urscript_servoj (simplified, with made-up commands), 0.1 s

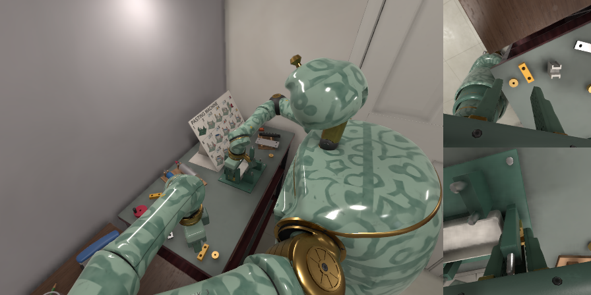R joints 91 46 -95 128 -143 101 -127, 415 -170 852, 14 -1 -99, 3 100 -1, 20. L joints 129 53 -116 139 126 -91 157, 352 202 950, -1 0 -100, 77 -64 0, 41. Torso joints 260. Base. Camera 125 425 1514, 40 -69 -61, -88 -48 -3
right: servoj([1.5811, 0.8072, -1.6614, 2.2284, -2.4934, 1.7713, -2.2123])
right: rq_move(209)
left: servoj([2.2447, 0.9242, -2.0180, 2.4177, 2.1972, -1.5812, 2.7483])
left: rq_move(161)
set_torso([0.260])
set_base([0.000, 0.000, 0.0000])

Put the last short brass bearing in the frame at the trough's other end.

right: servoj([1.5804, 0.8067, -1.6616, 2.2264, -2.4932, 1.7704, -2.2131])
right: rq_move(174)
